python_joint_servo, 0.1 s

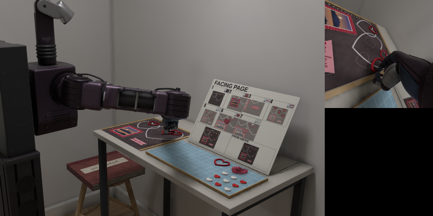R joints 82 48 -97 106 60 -46 35, 523 -106 38, 0 0 -100, 83 56 0, 0, tips 15 31 90, 16 45 91, 6 37 54, -8 35 48, -18 35 44. Torso joints 597. Base. Camera -481 -1122 564, 67 69 -27, 72 -69 1
arm.servo_j([1.428, 0.843, -1.700, 1.851, 1.052, -0.806, 0.611])
arm.gripper.move(0.000)
arm.move_thumb(0.015, 0.031, 0.090)
arm.move_index(0.016, 0.045, 0.091)
arm.move_middle(0.006, 0.037, 0.054)
arm.move_ring(-0.008, 0.035, 0.048)
arm.move_little(-0.018, 0.035, 0.044)
torso.move(0.597)
base.move(0.000, 0.000, 0.000)

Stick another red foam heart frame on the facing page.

arm.servo_j([1.440, 0.684, -1.710, 1.755, 1.022, -0.826, 0.691])
arm.move_thumb(0.016, 0.035, 0.088)
arm.move_index(0.016, 0.041, 0.089)
arm.move_middle(0.006, 0.037, 0.055)
arm.move_ring(-0.008, 0.036, 0.048)
arm.move_little(-0.018, 0.034, 0.044)
